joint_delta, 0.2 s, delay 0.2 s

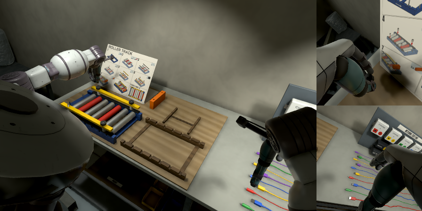R joints 105 59 -45 126 -111 102 -126, 636 -257 319, 0 0 -100, 100 0 0, 119, tips 21 -14 152, 30 130 154, 6 130 155. L joints 96 74 -63 69 46 -85 79, 707 858 97, 1 1 -100, -10 -99 -1, 19, tips 22 -39 153, 30 -77 154, 6 -79 155. Torso joints 413. Base. Camera 128 -288 795, 59 55 -59, 72 -70 6

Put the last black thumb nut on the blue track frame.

R500500500500500499499500t500500500 L444648510675590598411484t502477492i499513496m500511496 B500500500
